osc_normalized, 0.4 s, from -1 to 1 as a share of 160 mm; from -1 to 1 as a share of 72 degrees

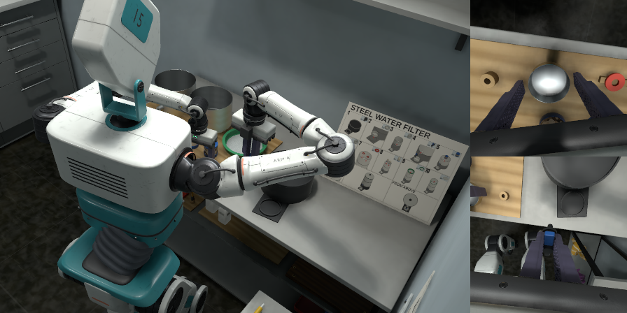R 329 -249 223, 1 0 -100, -25 -97 -1, 16. L 426 -15 34, 0 0 -100, -3 100 0, 86. Base. Camera -614 -565 1119, 70 27 -66, 40 -91 5

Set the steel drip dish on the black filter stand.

[0.000, 0.000, 0.000, 0.000, 0.000, 0.000, 0.99, 0.000, 0.001, -0.019, 0.000, 0.000, 0.000, 0.28, 0.000, 0.000, 0.000]
